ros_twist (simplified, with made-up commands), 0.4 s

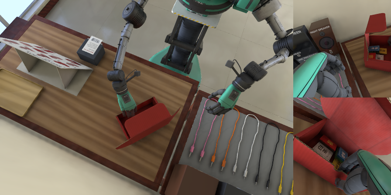R 712 -103 62, 13 7 -99, 59 80 14, 12, tips 15 32 124, 21 58 125, 4 59 125, -12 59 122, -28 59 110. L 568 228 216, 7 -38 -92, -100 -4 -6, 43, tips 15 -18 124, 21 -75 125, 4 -76 125, -12 -77 122, -28 -79 109. Base. Camera 921 49 975, -32 -11 -94, -41 91 3

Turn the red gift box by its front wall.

right_twist: {linear: {x: 0.001, y: 0.000, z: 0.001}, angular: {x: -0.02, y: 0.01, z: 0.00}}
right_gripper: {position: 0.000}
right_thumb: {thumb_x: -0.001, thumb_y: 0.011, thumb_z: 0.000}
right_index: {index_x: 0.000, index_y: -0.011, index_z: 0.000}
right_middle: {middle_x: 0.000, middle_y: -0.014, middle_z: 0.000}
right_ring: {ring_x: 0.000, ring_y: -0.014, ring_z: 0.000}
right_little: {little_x: 0.001, little_y: -0.009, little_z: 0.000}
left_twist: {linear: {x: 0.000, y: 0.000, z: 0.000}, angular: {x: 0.00, y: 0.00, z: 0.00}}
left_gripper: {position: 0.043}
left_thumb: {thumb_x: 0.000, thumb_y: 0.000, thumb_z: 0.000}
left_index: {index_x: 0.000, index_y: 0.000, index_z: 0.000}
left_middle: {middle_x: 0.000, middle_y: 0.000, middle_z: 0.000}
left_ring: {ring_x: 0.000, ring_y: 0.000, ring_z: 0.000}
left_little: {little_x: 0.000, little_y: 0.000, little_z: 0.000}
cmd_vel: {linear: {x: 0.000, y: 0.000}, angular: {z: 0.000}}
